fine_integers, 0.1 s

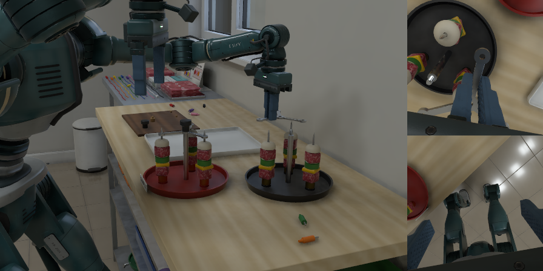R 346 -69 333, 0 0 -100, 0 -100 0, 110. L 566 298 185, 0 0 -100, -61 79 0, 9. Base. Camera 609 -907 499, -18 94 -30, 98 19 0
34597,-6927,33320,-31415,10,8,11000,56583,29780,18545,-10152,29717,66,903,0,0,0

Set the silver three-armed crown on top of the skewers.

34574,-6910,33324,-31410,9,14,11000,57875,27658,18399,-8406,30267,83,0,-1,2,0
